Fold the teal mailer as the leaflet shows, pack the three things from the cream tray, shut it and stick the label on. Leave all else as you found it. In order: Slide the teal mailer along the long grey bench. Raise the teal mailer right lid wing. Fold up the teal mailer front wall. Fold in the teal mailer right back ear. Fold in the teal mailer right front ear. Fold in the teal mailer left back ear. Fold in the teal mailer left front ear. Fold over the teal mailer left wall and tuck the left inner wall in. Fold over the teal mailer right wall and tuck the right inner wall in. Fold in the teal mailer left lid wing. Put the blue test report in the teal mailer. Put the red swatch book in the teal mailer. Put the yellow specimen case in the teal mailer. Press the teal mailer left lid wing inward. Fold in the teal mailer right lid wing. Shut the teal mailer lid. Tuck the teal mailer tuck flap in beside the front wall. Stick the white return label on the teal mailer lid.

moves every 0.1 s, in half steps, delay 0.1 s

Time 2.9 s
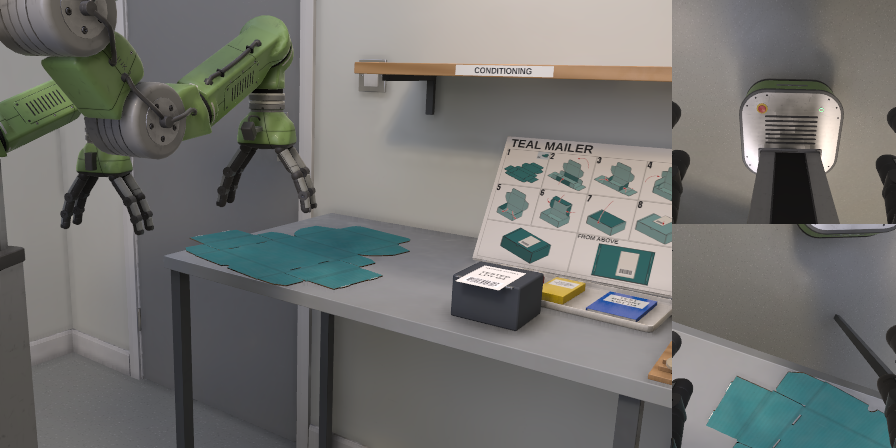C513 R469559532500600500403500523126t518426647i518574647m482574647r482426647e434522468 L393576555500600500597500477126t518574647i518426647m482426647r482574647e345533498

R499498498 L499498498
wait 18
R498506497 L499506498
R498520497e499520498 L499520498e499520498
R499534498e500536500 L499534498e499536498
R499542498e500544500 L499542498e499544498
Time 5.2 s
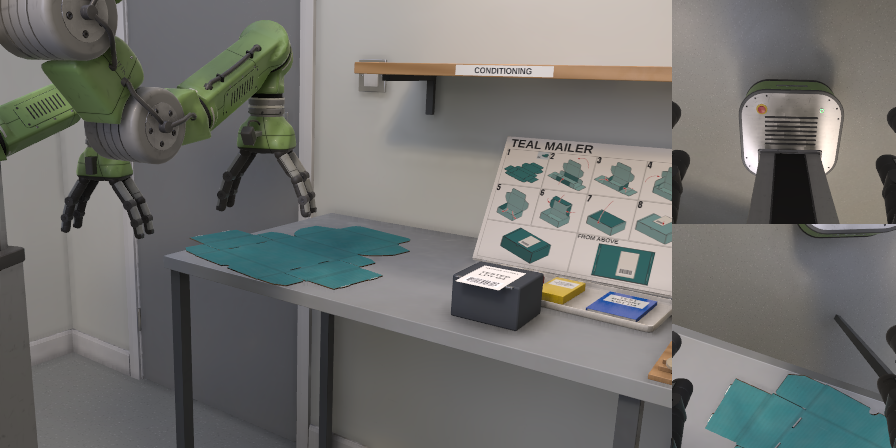C513 R469562531500600500403500523126t518426647i518574647m482574647r482426647e434524468 L393579555500600500597500477126t518574647i518426647m482426647r482574647e345534498

R499536498e500540500 L499536498e500540500
R499524498e500526500 L499524498e500528500
hold
hold
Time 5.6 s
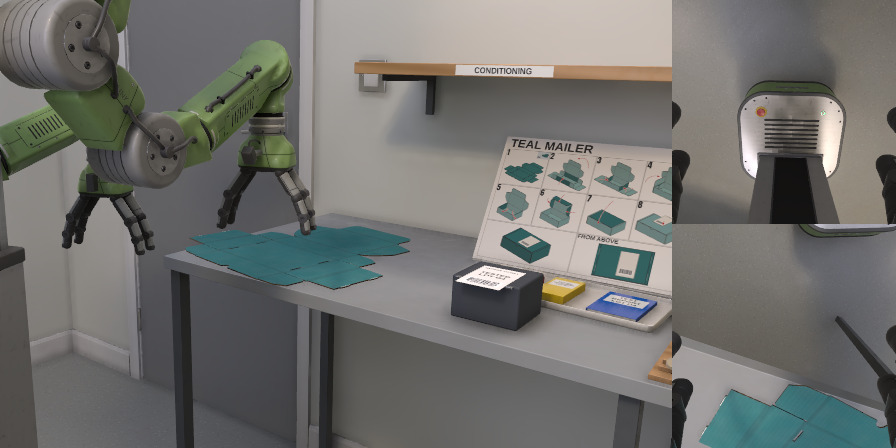C513 R469569532500600500403500523126t518426647i518574647m482574647r482426647e434531468 L393586555500600500597500477126t518574647i518426647m482426647r482574647e345542498

hold
hold
hold
B503500496
B510500484
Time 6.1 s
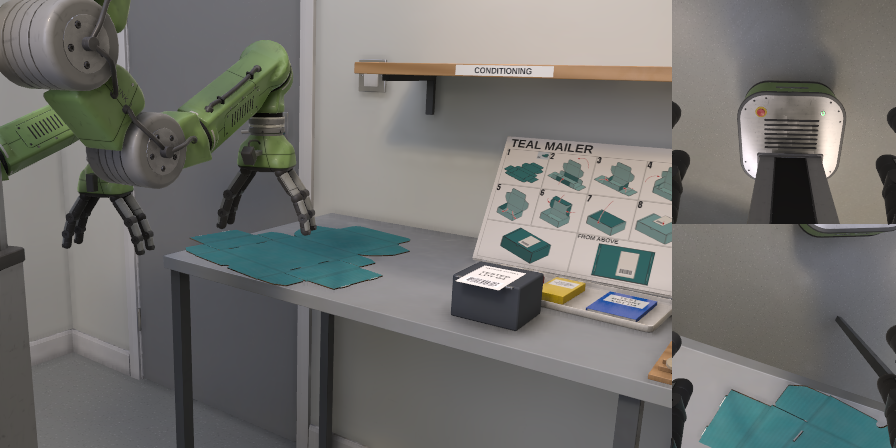C513 R469569531500600500403500523126t518426647i518574647m482574647r482426647e434531468 L393586555500600500597500477126t518574647i518426647m482426647r482574647e345542498

B522500467
B533499451
B541499438
B546498430
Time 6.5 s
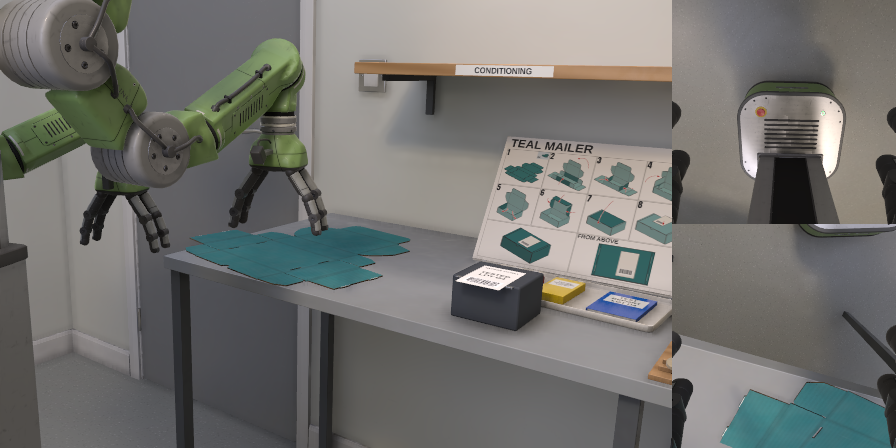C513 R476568530500600501405500531126t518426647i518574647m482574647r482426647e436531471 L402585560500600501595500469126t518574647i518426647m482426647r482574647e350543509

B548498428
B546498431
R500498494 B540498440
B532498451
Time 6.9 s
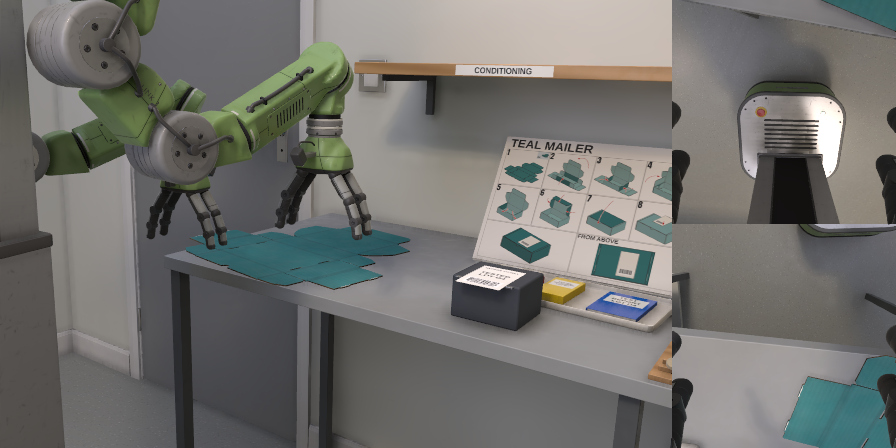C513 R495569530500600500413500549126t518426647i518574647m482574647r482426647e443531478 L429586573500600499587500451126t518574647i518426647m482426647r482574647e366542532

B521499467
B509500484
L493498495
hold
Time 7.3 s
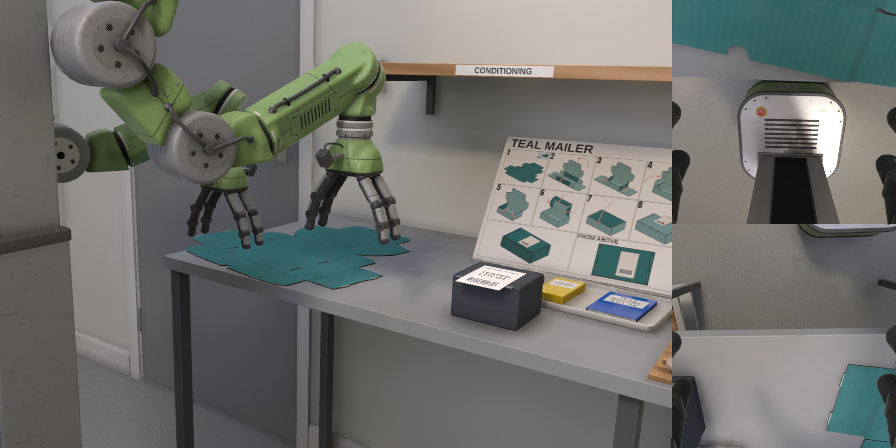C513 R505569526500600500419500558126t518426647i518574647m482574647r482426647e447531480 L444586577499600500581500442126t518574647i518426647m482426647r482574647e377542542

hold
hold
hold
hold
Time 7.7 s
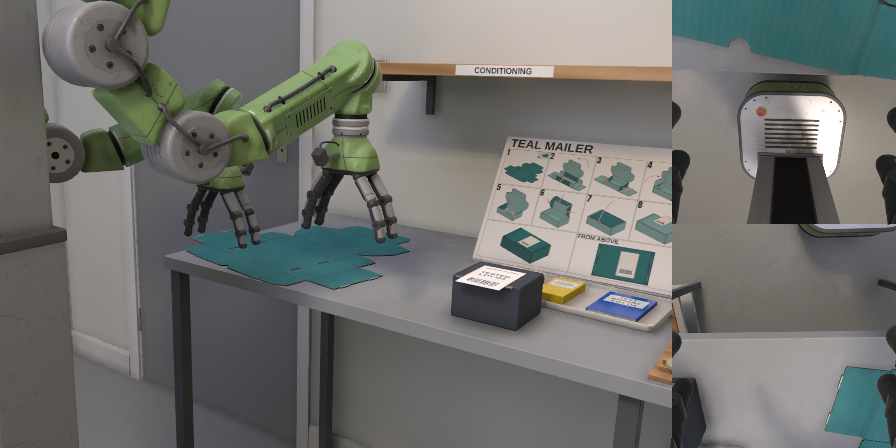C513 R504569525500600500419500558126t518426647i518574647m482574647r482426647e447531480 L442585576500600500582500442126t518574647i518426647m482426647r482574647e376543542

hold
hold
hold
R513506538504474501500t500505500i500495500m500495500r500505500e524492521 L513502523500474500500t500495500i500505500m500505500r500495500
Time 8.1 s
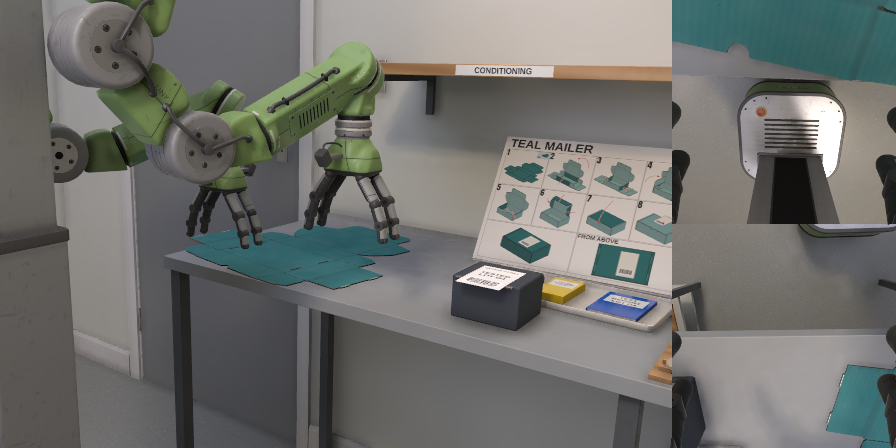C513 R505569526500600500419500558126t518426647i518574647m482574647r482426647e448531480 L443586576500600500582500442126t518574647i518426647m482426647r482574647e377543542

R531514576506448502500t500510500i500490500m500490500r500510500e550494544 L532508548500448500500t500489500i500511500m500511500r500489500e523500516
R541516600508436503500t500512500i500489500m500489500r500511500e535496533 L544510563500436500500t500488500i500512500m500512500r500488500e553500536
R543516601508436503500t500510500i500489500m500489500r500511500 L544512563500436500500t500490500i500511500m500511500r500489500
R543516601508434506500t500507500i500489500m500489500r500511500 L542510562500436500500t500493500i500504500m500504500r500496500
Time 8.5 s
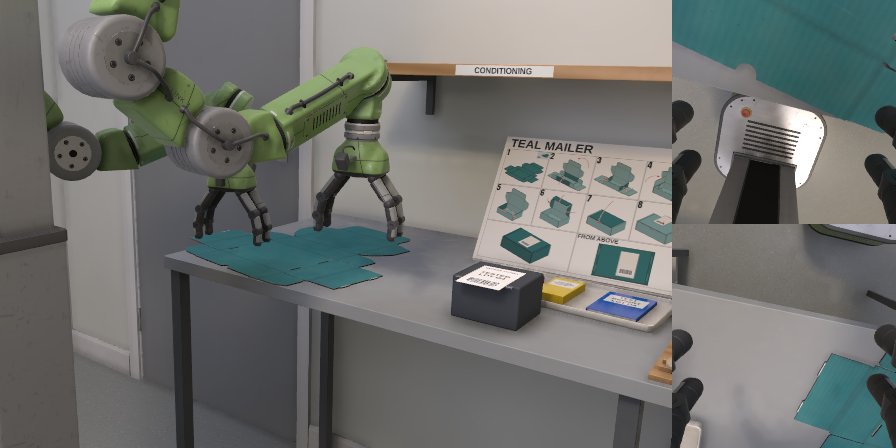C513 R509571538498600503406497533113t518435647i518564647m482564647r482436647e455530487 L448587584500600500595500468112t518564647i518436647m482436647r482564647e383542547

R541512600508434506500t500505500i500489500m500489500r500511500 L539508557501436498500t500495500i500504500m500504500r500496500
R536514597508434506500t500505500i500489500m500489500r500511500 L539506557501436498500t500503501i500506501m500506501r500494501
R536512597508434506500t500506500i500489500m500489500r500511500 L539508557501436498500t500491501i500525500m500525500r500475500
R538514598507434507500t500507499i500489495m500489495r500511495 L540508558503436499500t500500499i500502500m500502500r500498500
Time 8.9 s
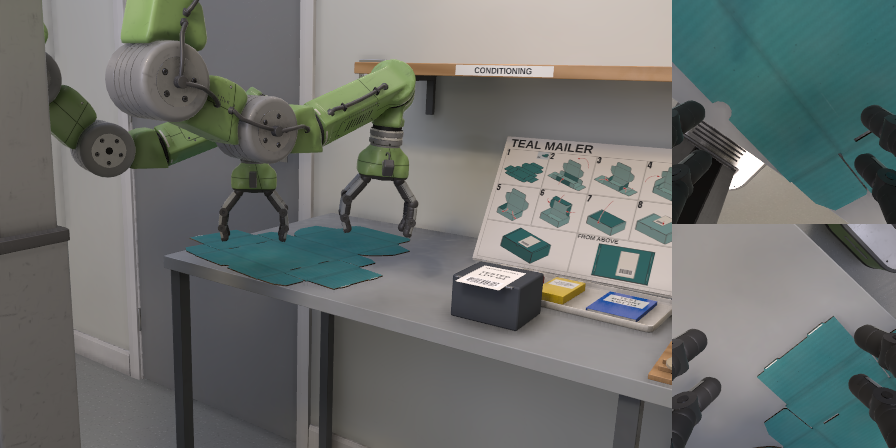C513 R518575559491600504401492487092t518444647i518552647m482552647r482448647e469526502 L457589597500600499599500513100t518558647i518442647m482442647r482558647e394541555

R539516599506436506500t500508500i500489491m500489491r500511491 L539510560503436499500t500492500i500509500m500509500r500491500
R540514595504438505500t500509499i500488485m500488485r500512485 L537508556501440498500t500503499i500489499m500489499r500511499
R536512590504442505500t500509495i500496493m500496493r500504493 L535506552501444498500i500492499m500492499r500508499
R525506570504454505500t500509492i500496493m500496493r500504493 L523502535501460498500
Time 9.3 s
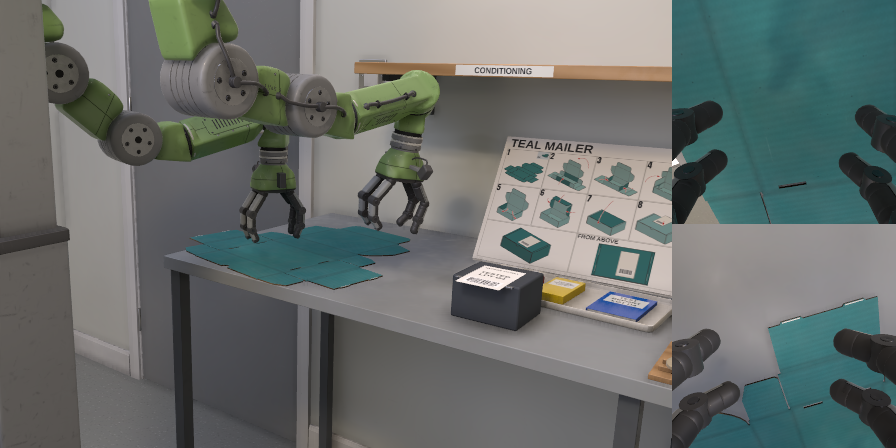C513 R526579578484599501417487445067t518453647i518536638m482536638r482464638e484517520 L465592609499600500584501555085t518553647i518452648m482452648r482548648e403537564

R515502546503468502500t500509489e536462553 L507500514e511488512
R506500523503482499500t500505494 L498498499501496498500
Rt500503495
Rt500502495
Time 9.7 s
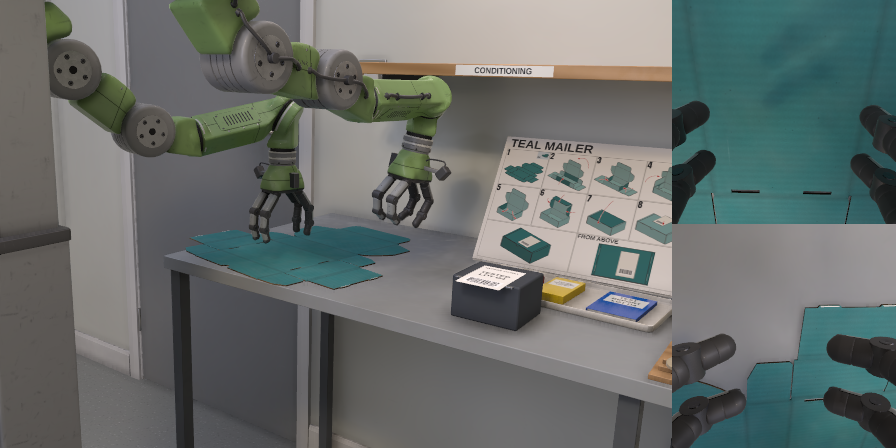C513 R530581589481598497434485426052t518465636i518532632m482532632r482468632e492508532 L469592614500600500572500569096t518556647i518444647m482444647r482556647e407534567

Rt500504499i500496499m500496499r500504499
Rt500499502i500500499m500500499r500500499 L497500501
Rt500501499i500501500m500501500r500499500 L497500501
R498496499i500502500m500502500r500498500
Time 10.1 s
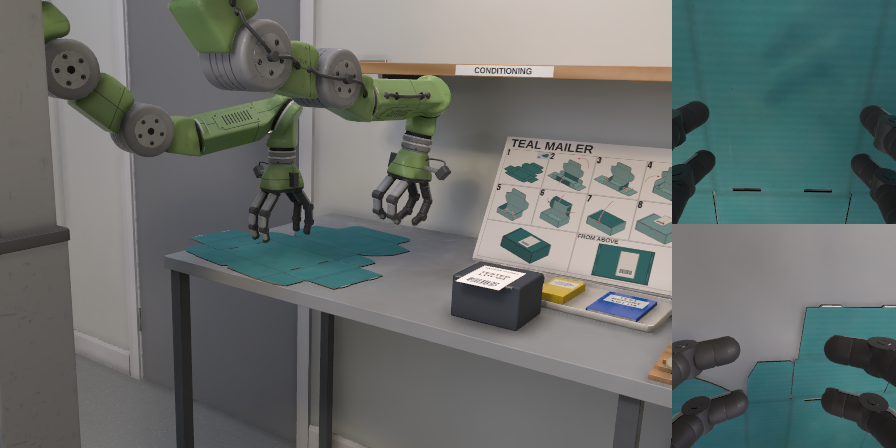C513 R530581589481598498434486426047t518467634i518531631m482531631r482469631e492509532 L469592614500600500573500569096t518556647i518444647m482444647r482556647e407534567

R497494498 L494498498
R495494497
hold
hold
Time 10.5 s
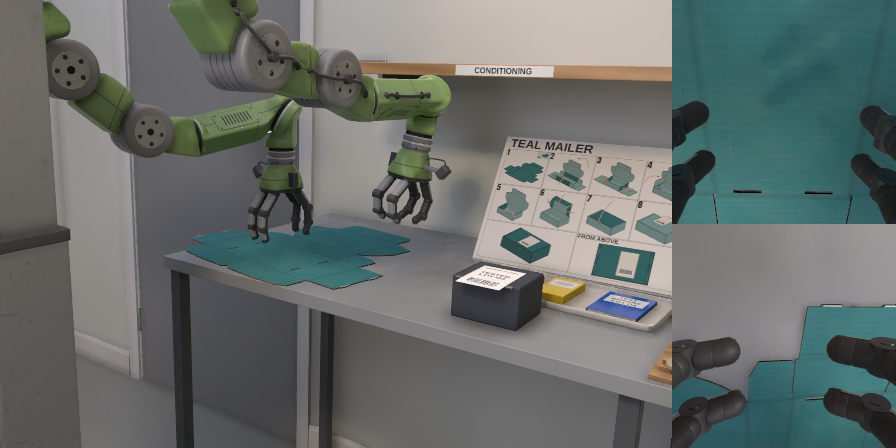C513 R530580589481598498434486426049t518468632i518532631m482532631r482468631e492509532 L468592614500600500573500569096t518556647i518444647m482444647r482556647e406534567

hold
L507532504
L512562511
L510560507
